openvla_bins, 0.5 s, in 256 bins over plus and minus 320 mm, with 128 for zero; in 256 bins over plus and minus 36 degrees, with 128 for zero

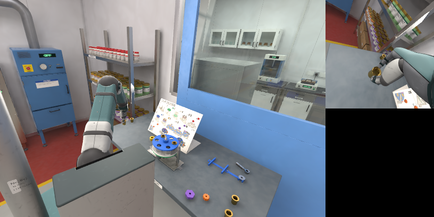R -314 94 1263, -5 91 41, -7 -42 91, 17, tips 15 23 124, 15 67 125, 7 44 66. Base. Camera 729, 5 -91 -40

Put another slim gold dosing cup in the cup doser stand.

171 132 86 126 160 143 6 128 128 128 128 128 128 128 128 127 128 128 128
